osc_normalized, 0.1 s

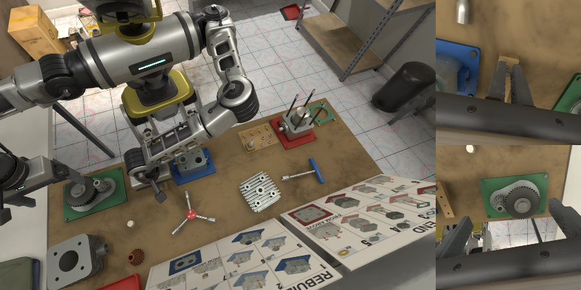R 283 -349 225, 0 0 -100, 0 -100 0, 110. L 323 -135 50, 0 0 -100, -13 -99 0, 9. Base. Camera 590 -49 736, -40 21 -89, 47 88 -1

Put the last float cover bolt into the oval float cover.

[0.000, 0.000, 0.000, 0.000, 0.000, 0.000, -1.00, -0.002, 0.006, 0.108, -0.001, -0.002, 0.154, 0.89, 0.000, 0.000, 0.000]
